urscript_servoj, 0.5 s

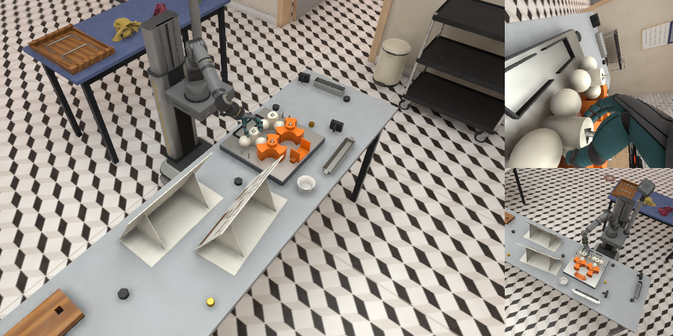R joints 35 28 10 89 49 55 -138, 562 -123 113, 48 -13 -87, 27 96 1, 55, tips 13 4 104, 20 72 105, 5 72 106. Torso joints 470. Base. Camera 1364 -1146 1334, -41 52 -75, 78 63 1
servoj([0.6075, 0.4815, 0.1674, 1.5509, 0.8509, 0.9571, -2.4048])
rq_move(80)
set_thumb([0.013, 0.004, 0.104])
set_index([0.020, 0.072, 0.105])
set_middle([0.005, 0.072, 0.106])
set_torso([0.470])
set_base([0.000, 0.000, 0.0000])

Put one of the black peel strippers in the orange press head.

servoj([0.5943, 0.4581, 0.1631, 1.5163, 0.8279, 0.9953, -2.3471])
rq_move(70)
set_thumb([0.013, 0.003, 0.105])
set_index([0.020, 0.074, 0.105])
set_middle([0.005, 0.075, 0.105])
